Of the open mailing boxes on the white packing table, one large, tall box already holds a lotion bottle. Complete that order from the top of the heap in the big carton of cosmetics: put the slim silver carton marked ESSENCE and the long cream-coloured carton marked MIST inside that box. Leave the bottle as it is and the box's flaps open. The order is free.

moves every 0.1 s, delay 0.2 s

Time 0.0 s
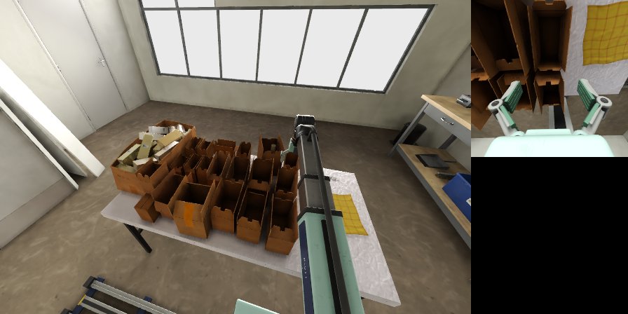C540 R574644416500600500596500472096e570593392

hold
R500497500
R500490500e500490500
R500481500e500481500
R500474500e500474500
R500474500e500474500
R500479500e500479500
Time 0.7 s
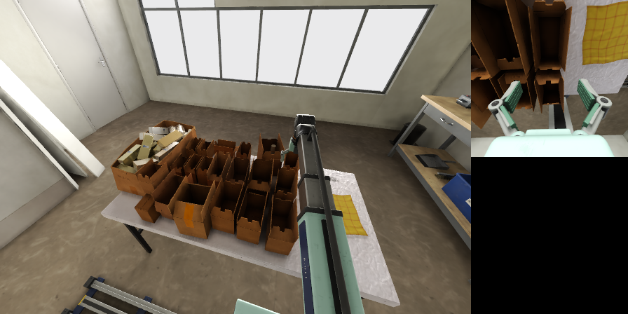C540 R574643416500600500596500472096e570591392

hold
hold
hold
hold
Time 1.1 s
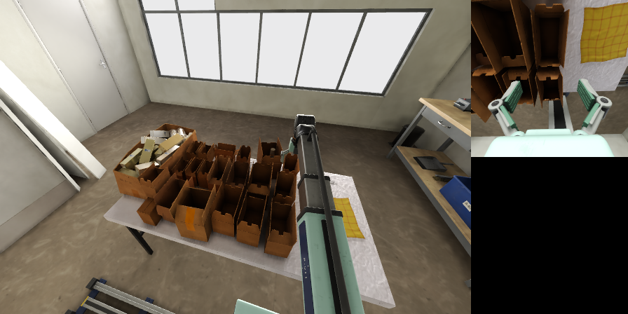C540 R574644416500600500596500472096e570592392

hold
B500503500
B500509500
B500515500
B500520500
B500526500
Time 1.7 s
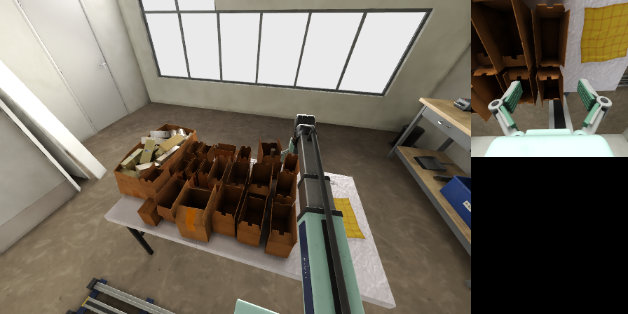C540 R574644416500600500596500472096e570592392

B500531500
B500536500
B500541501
B500546501
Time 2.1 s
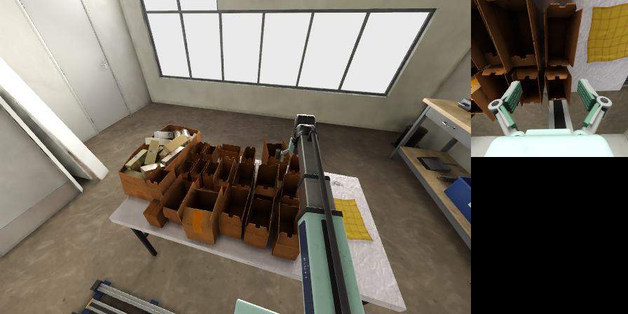C540 R574643416500600500596500472096e568592392

B500550500
B500554500
B500558500
B500562501
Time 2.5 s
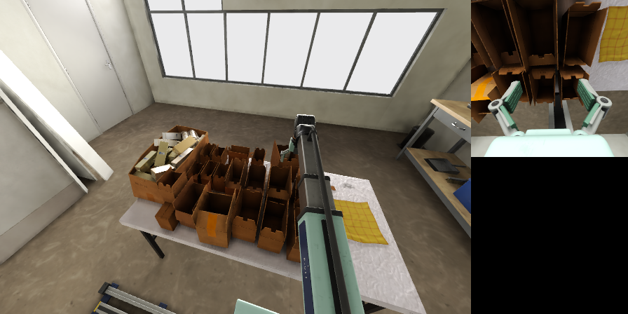C540 R574643416500600500596500472096e570592392

B500565501
B500567500
B500569500
B500571500
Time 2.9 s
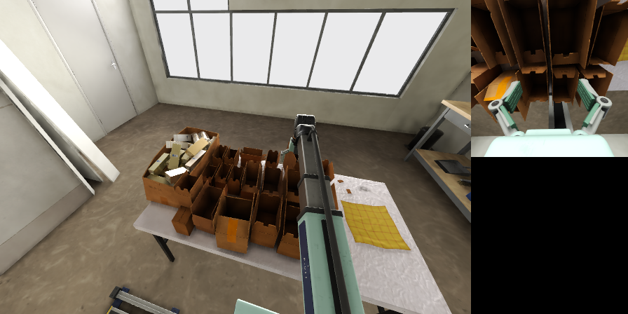C540 R574643416500600500596500472096e570592392

B500572501
B500573501
B500574500
B500574500
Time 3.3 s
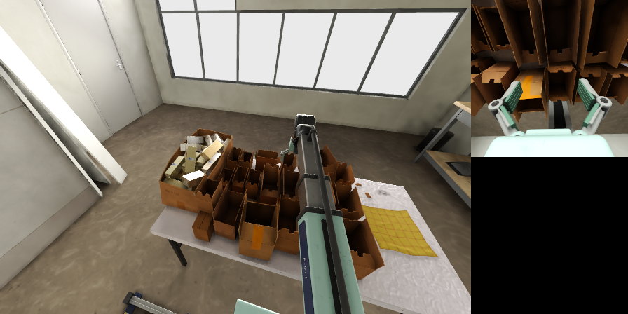C540 R574643416500600500596500472096e570592391

B500573501
B500572501
B501571500
B501570500
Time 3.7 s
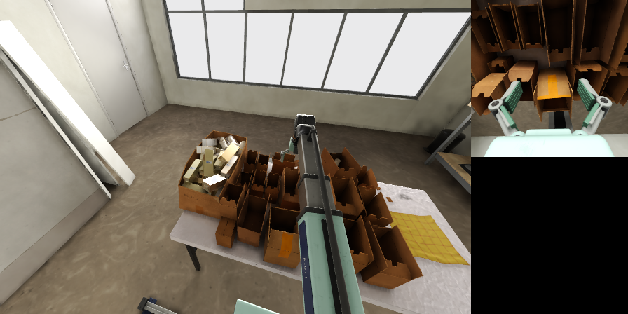C540 R574643416500600500596500472096e570592392

B500567500
B500564501
B500561501
B500558500
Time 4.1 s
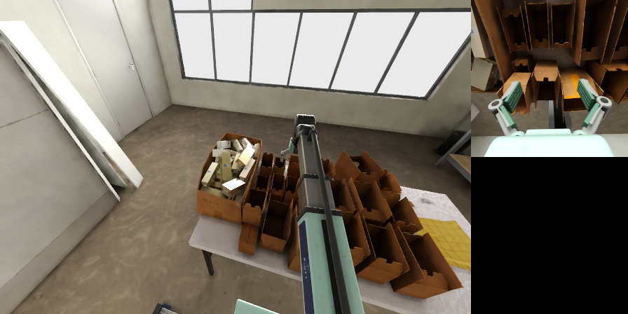C540 R574643416500600500596500472096e567592393

B500555500
B500550500
B501546500
B501541500
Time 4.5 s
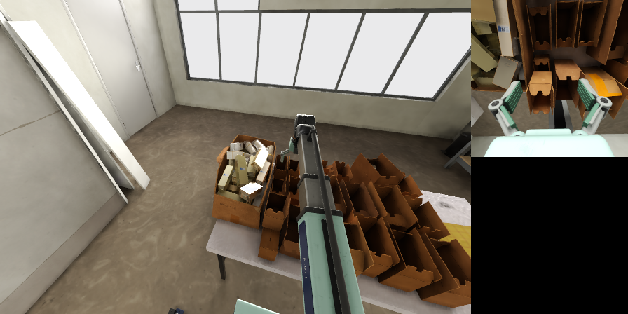C540 R574643416500600500596500472096e568592392

B500536501
B500531501
B500525500
B500520500
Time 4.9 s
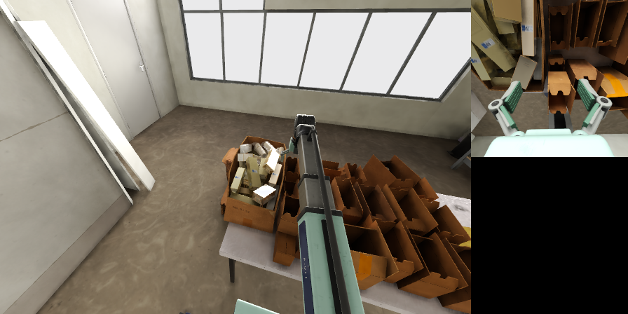C540 R574643416500600500596500472096e569592392

B500514500
B500509500
hold
hold
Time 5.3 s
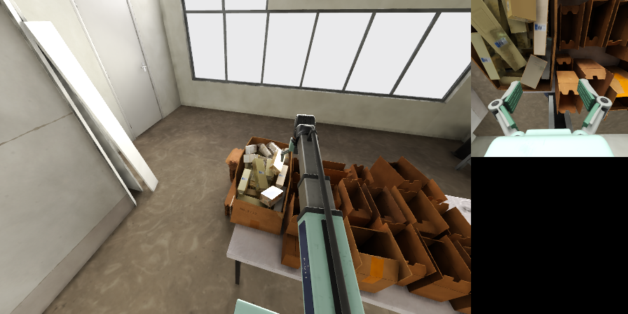C540 R574643416500600500596500472096e570592392

R500501502500500499470
R499507516499500495500
R497514534498499489500
R496522553496499483500
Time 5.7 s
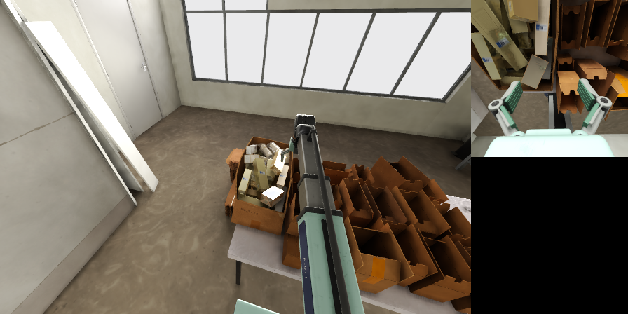C540 R574644416501600500596499472093e569593393

R495527566495498478500
R494530574495498475500
R493531577495498474500
R493531577495498474500
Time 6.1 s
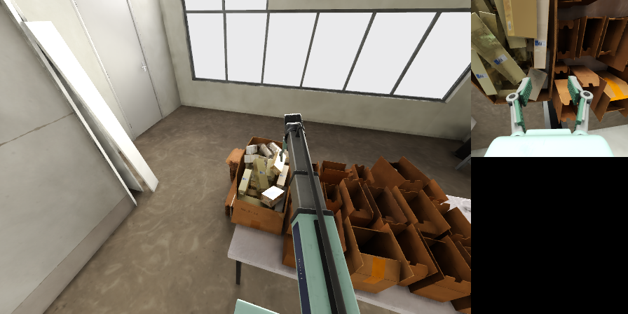C540 R573651433520598495594480474066e558601415

R493531577495498474500
R493531577495498474500
R493531577495498474500
R493530576495498475500
